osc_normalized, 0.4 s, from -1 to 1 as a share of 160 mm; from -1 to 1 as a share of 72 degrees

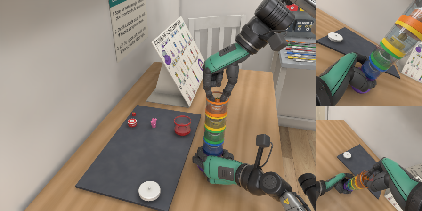R 443 -102 234, 1 -1 -100, 100 0 1, 4, tips 15 33 125, 16 59 126, 7 45 66, -10 41 59, -21 40 54. L 445 -115 39, 9 -93 -36, -99 -10 2, 39, tips 15 -16 124, 24 -68 125, 6 -73 125, -10 -44 55, -22 -42 51. Base. Camera 536 456 558, 9 -84 -53, -100 -7 -4

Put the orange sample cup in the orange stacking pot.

[0.000, 0.000, 0.000, 0.000, 0.000, 0.000, 0.79, 0.001, -0.032, 0.000, -0.005, 0.025, -0.002, 0.000, 0.000, 0.000, 0.000, 0.000, 0.000, 0.000, 0.000, 0.000, 0.000, 0.000, 0.000, 0.000, 0.000, 0.000, 0.49, 0.000, 0.000, 0.000, 0.000, 0.000, 0.000, 0.000, 0.000, 0.000, 0.000, 0.000, 0.000, 0.000, 0.000, 0.000, 0.000, 0.000, 0.000]
